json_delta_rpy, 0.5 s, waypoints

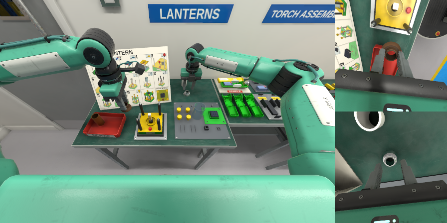R 676 -128 55, 0 0 -100, -1 -100 0, 40. L 427 173 181, 1 0 -100, -100 -1 -1, 27. Base. Head 0 52. Camera 131 1 513, 61 0 -79, 0 -100 0

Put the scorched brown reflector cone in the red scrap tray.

{"right": {"position": {"x": -0.2, "y": 0.0, "z": -0.1}}, "left": {"position": {"x": -8.7, "y": 106.9, "z": -32.2}, "rotation": {"roll": 0.4, "pitch": 0.0, "yaw": -0.3}, "grip": 0.00}, "base": {"forward": 0.1, "left": -0.3, "turn_left": 0.0}}
